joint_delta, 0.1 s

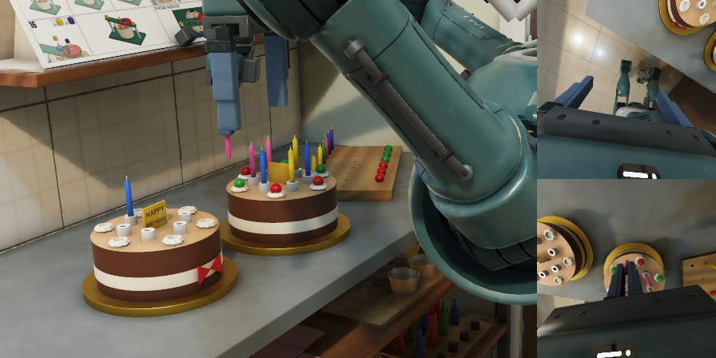R joints 122 38 -109 82 110 -89 32, 535 -219 177, 14 2 -99, 16 -99 0, 7. L joints 155 43 -112 110 141 -100 62, 307 173 287, 0 0 -100, 0 -100 0, 110. Torso joints 281. Base. Camera -16 891 427, 39 -88 -27, -92 -38 -6

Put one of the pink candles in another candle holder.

R481425508467508518539498 L500501500502500502500500 T501 B500500500
